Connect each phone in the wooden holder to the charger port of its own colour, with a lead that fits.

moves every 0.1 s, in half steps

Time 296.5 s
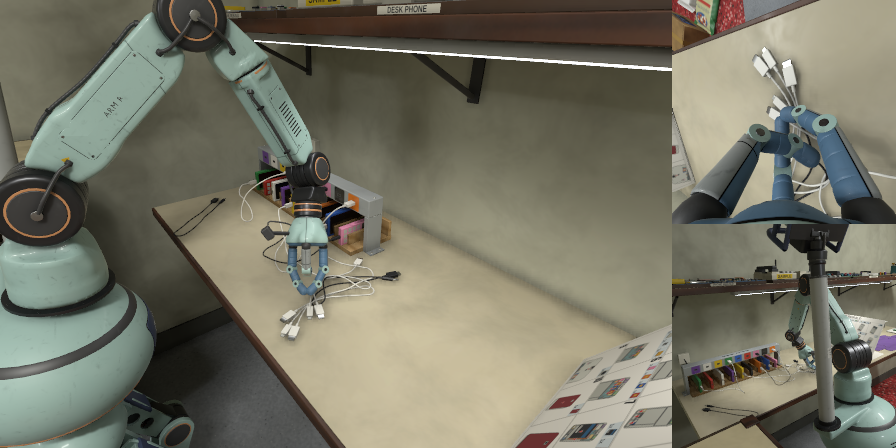C528 R485623410500585447499553585011t500529603i506500646m494501646e441498422

hold
Ri509508501m491508501
Ri510509501m490508501
Rm491507501
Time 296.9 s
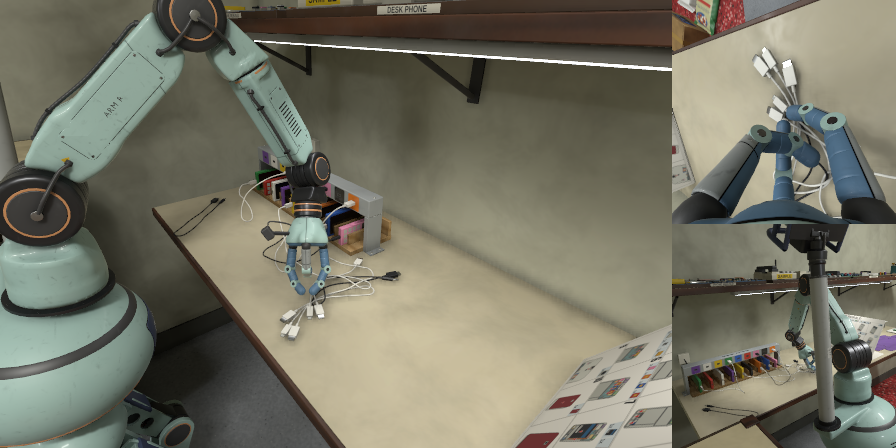C528 R485623410500585447499553585022t500529603i513507646m487507646e441498422

hold
hold
Ri501501500m499501500
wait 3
R501508484500498500500
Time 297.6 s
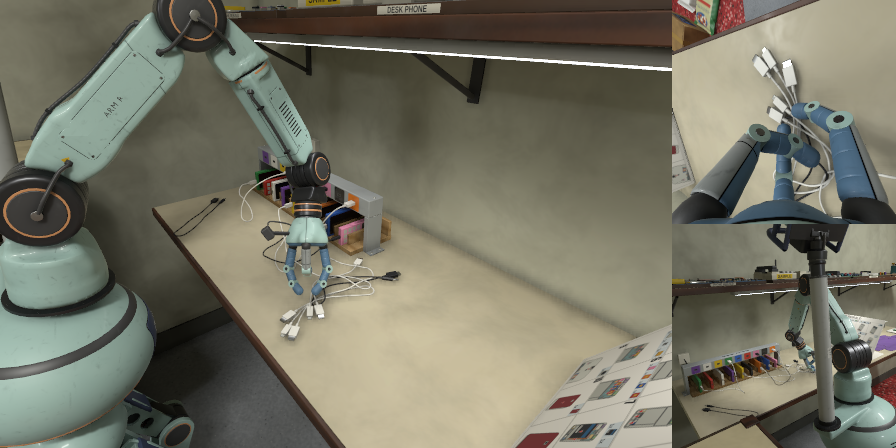C528 R485623410500585447499553585028t500529603i516509647m484509647e441498422

R502516466500496500500
R502518458
R502518460500498500500
R503518477
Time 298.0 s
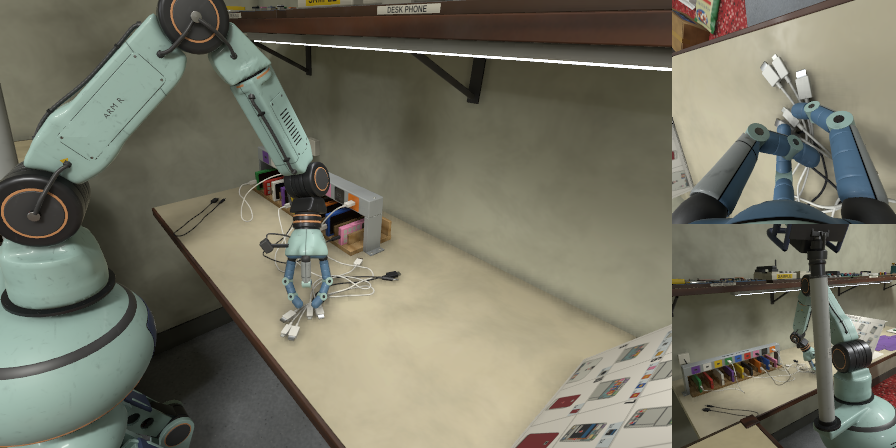C528 R486627403501585447497553585028t500529603i516509647m484509647e444499419

R501518493
R500514500m499501500
Rm496504502
R506506500m493509504
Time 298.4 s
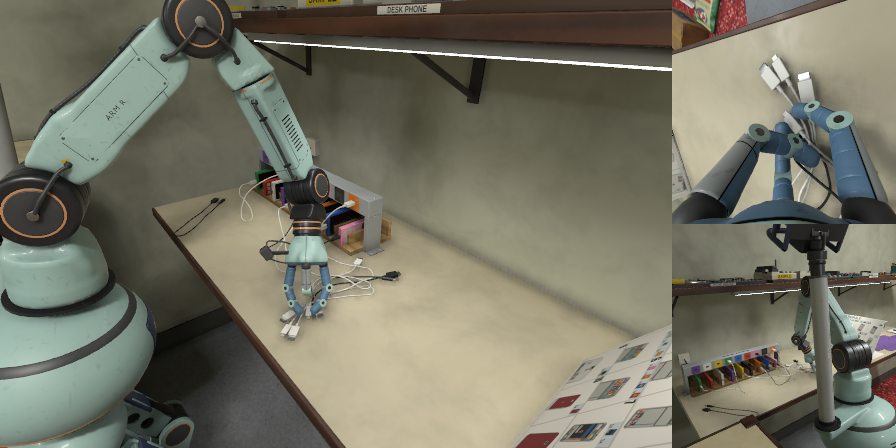C528 R486629402502585447497553585025t500529603i516509646m487505644e445500419

R511506500m489514505
R511506500m486518506
R510506501m483520507
R504508501m482521506
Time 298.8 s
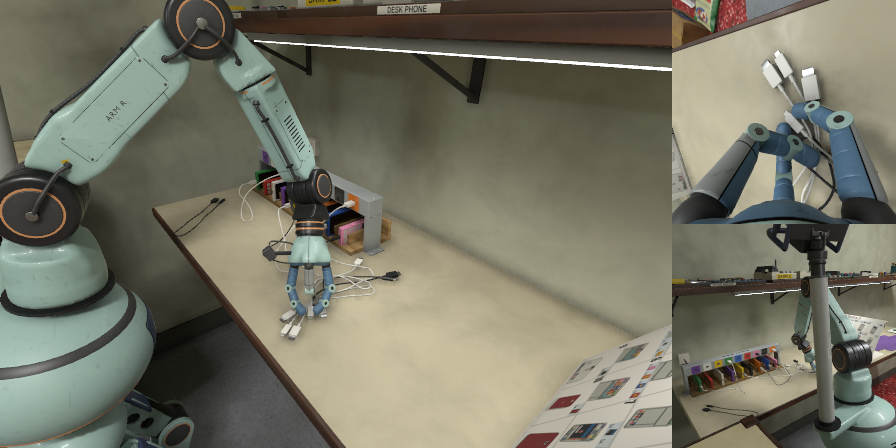C528 R487629402502585447497553585026t500529603i516509647m487508645e446501419

R501510501m479522506
Rm479521505
R500508500m483517504
Rm486514505
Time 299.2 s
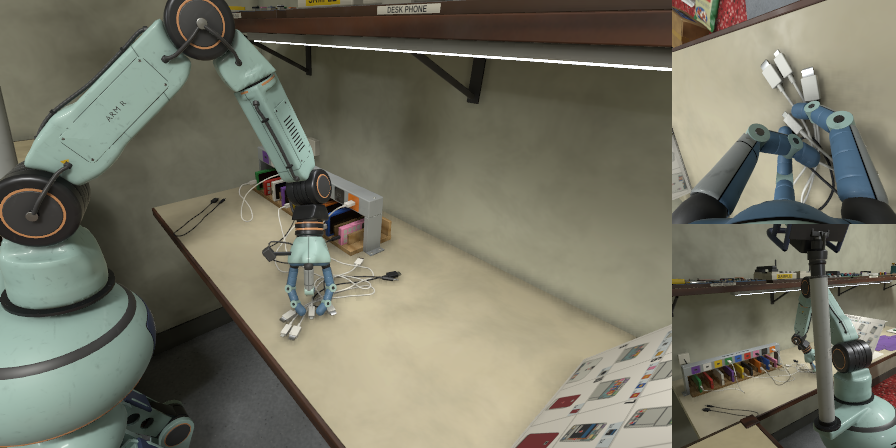C528 R487629402502585447497553585031t500529603i516509647m480513647e446501419

Rm489510505
Rm492507505
Rm495505504
Rm497503503
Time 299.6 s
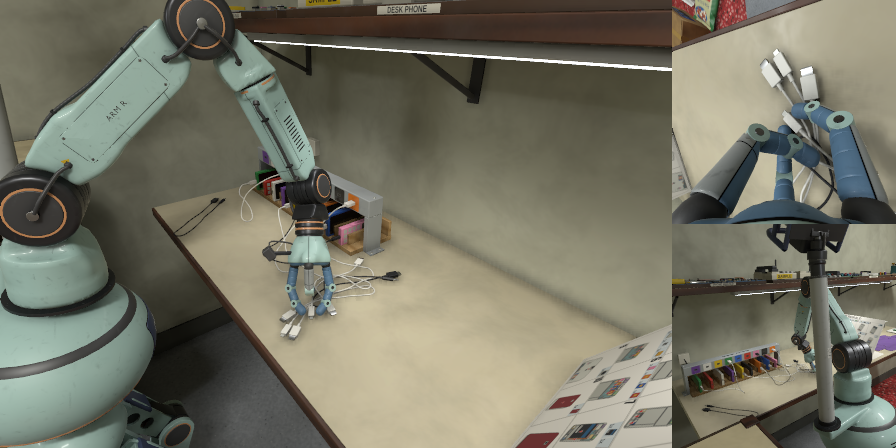C528 R487629402502585447497553585030t500529603i516509647m482511648e446501419

Rm498502502
Rm499501500
Rm500502499
Rm500503498
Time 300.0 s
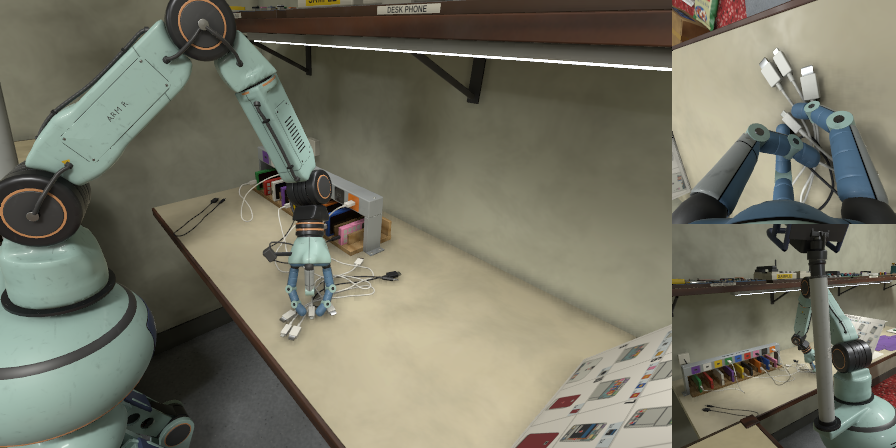C528 R487630402502585447497553585028t500529603i516509646m483509647e446501419

Rm501504497
Ri501501501m501505498
Ri486492498m516494498
Rm514494500
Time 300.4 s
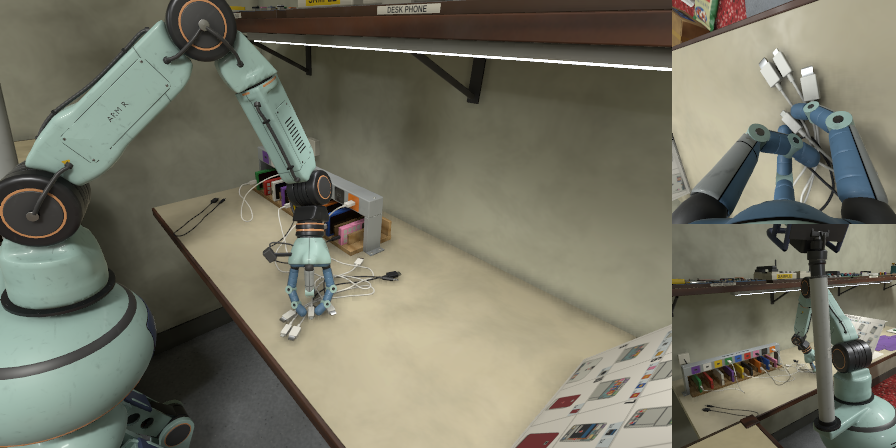C528 R487630402502585447497553585025t500529603i514508647m486509645e446501419

hold
Ri489498497m510498497
Ri489501497
Rm510500496
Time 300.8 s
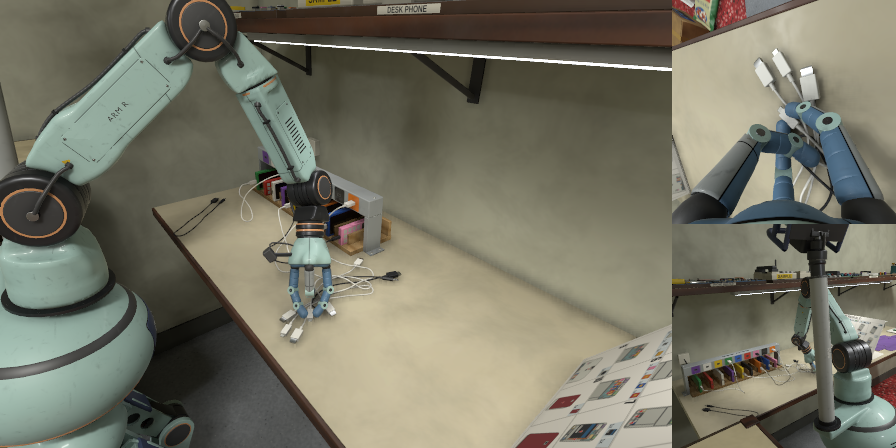C528 R487630402501585447497553585020t500529603i513503649m488505648e446501419

hold
hold
Rm510499496
hold
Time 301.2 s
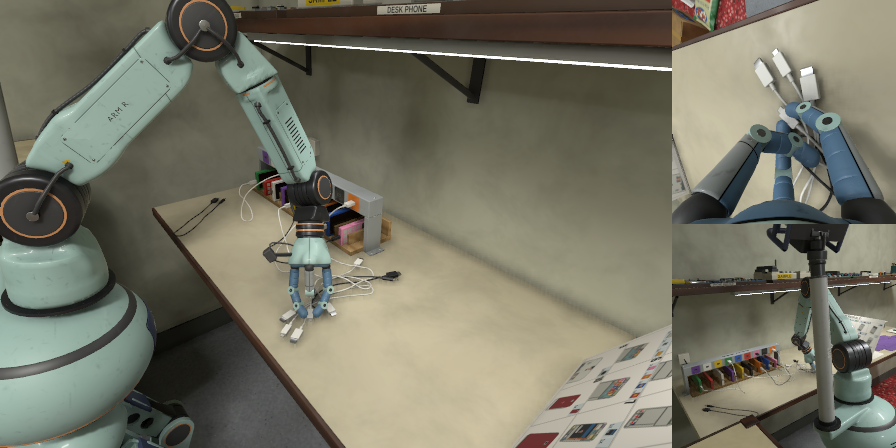C528 R487630402501585447497553585020t500529603i512503649m488506648e446501419

hold
R497492500
R494482503
R490478507500502500500
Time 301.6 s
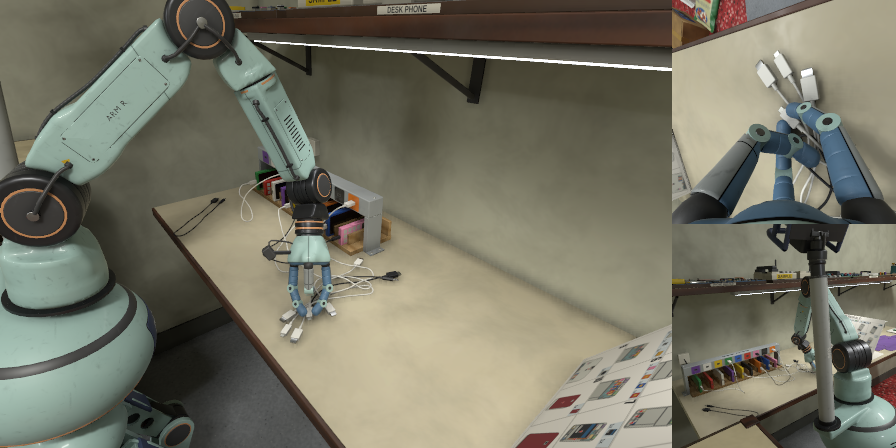C528 R487628402501585447497553585018t500529603i511505649m490506647e445500419

R485478513500506500500
R476480519500512500500i491498496
R469482520500520500500
R462488524500526500500m507500497
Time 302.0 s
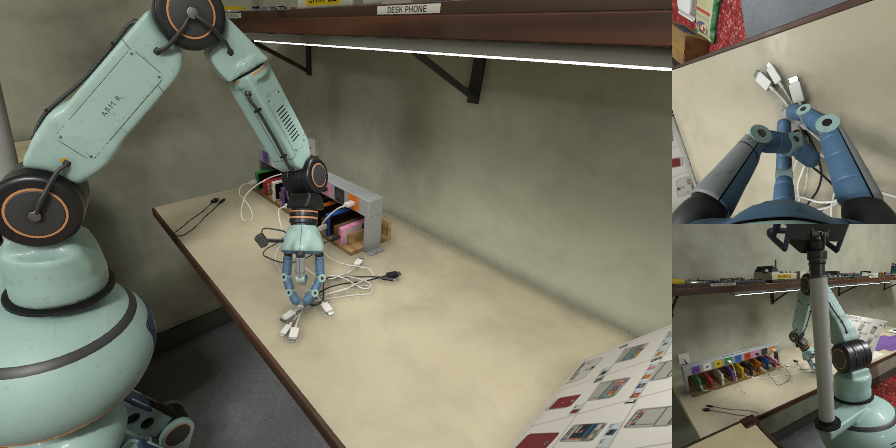C528 R482624405497585447505553585018t500529603i510505649m491505647e441497420

R459492527500530500500
R458498529501534501500
R461504529500534503500
R464510526499528501500
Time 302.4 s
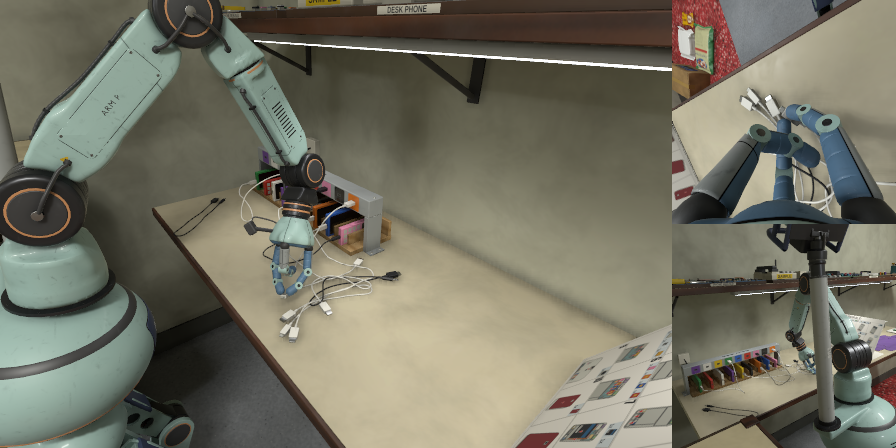C528 R472623412485585449525553581018t500529603i510505649m491505647e440497422

R468514522500524500500
R472518517501516501500
R479520513501510501500
R487520507
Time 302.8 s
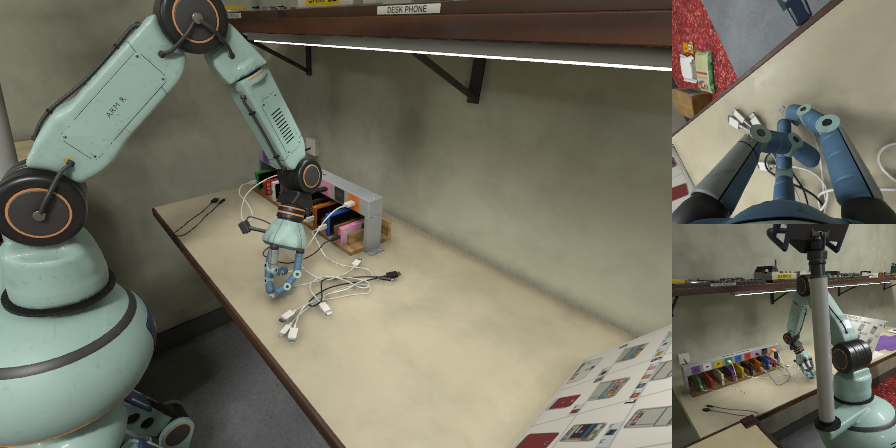C528 R467626415479585451534553578018t500529603i510506649m491505647e441499424

R493520504
hold
R500506500
Ri493501498
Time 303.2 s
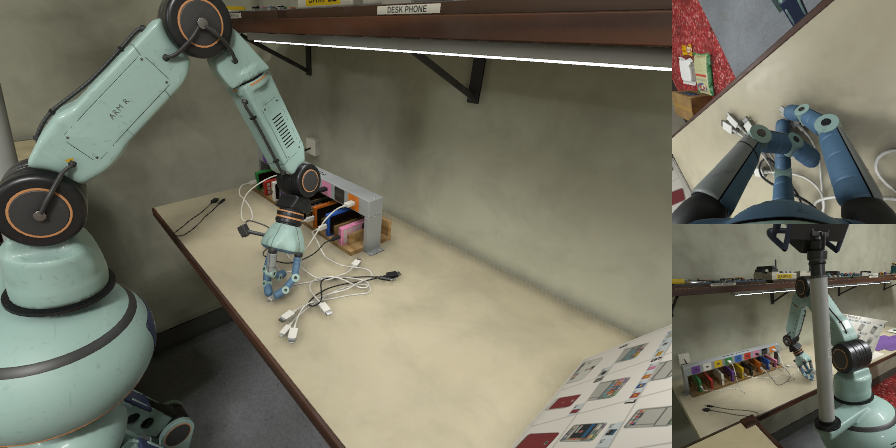C528 R465629416478585452535553577017t500529603i509503648m489504647e442500425

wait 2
Ri508505500m495503500
Ri512507500m492505500
Ri512507499m489506500
Ri506503500m493504501
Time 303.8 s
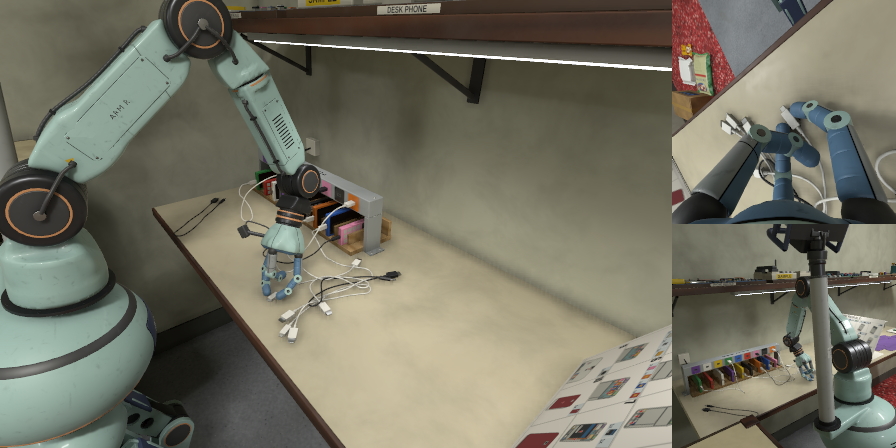C528 R465630416478585452535553577029t500529603i518509647m483508647e442501425

R500500500i499500500m501501500
Ri496499500m504499500
Ri496499500m504499500
hold
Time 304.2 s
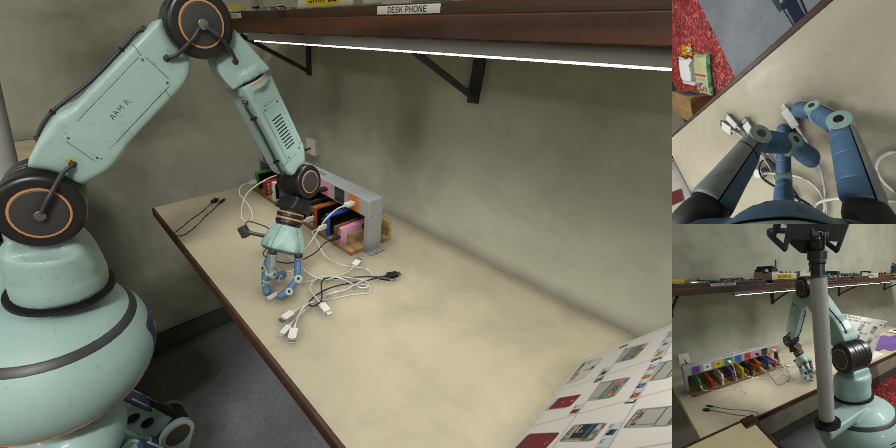C528 R465630416478585452535553577028t500529603i516509647m484509647e442501425

hold
R500472500
R501448501501498499500
R503454503503486497500
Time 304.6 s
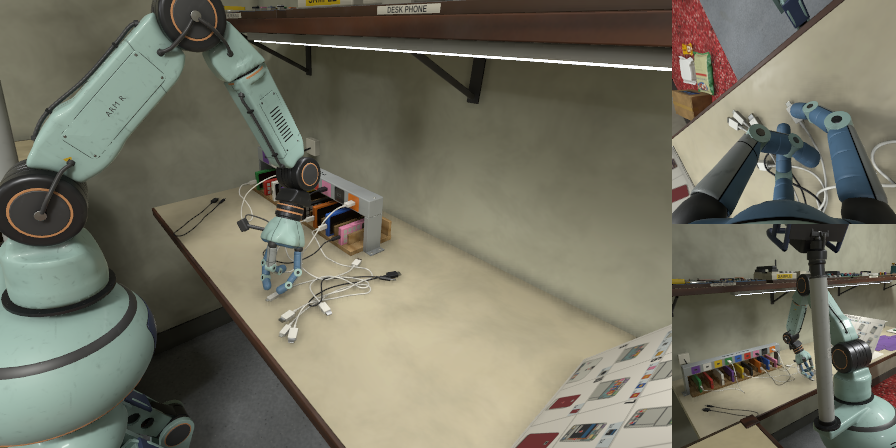C528 R466624416479585452535552578027t500529603i516508647m484509647e439497424

R501476504504472499500
R503486506504464499500
R503490506504462499500
R503492506504464501500
